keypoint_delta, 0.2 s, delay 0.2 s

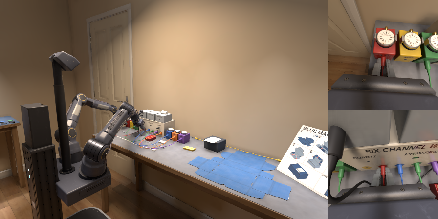R -191 514 1662, 41 77 49, 77 0 -64, 12. L -393 514 1833, 41 77 49, 77 -1 -64, 12. Base. Camera 560, 0 20 98, 100 -1 0

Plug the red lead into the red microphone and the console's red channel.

R501499499491500508508500494 L501499500508501493490501508 B499500500
